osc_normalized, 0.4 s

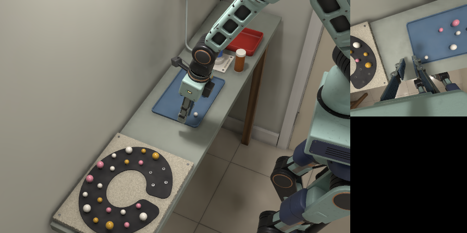R 468 98 78, 21 -2 -98, -11 -99 0, 25. Base. Camera 164 1004 1108, 24 -63 -74, -94 -35 0

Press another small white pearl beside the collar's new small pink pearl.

[-0.086, -0.351, -0.096, 0.000, 0.000, 0.000, 0.64, 0.000, 0.000, 0.000]
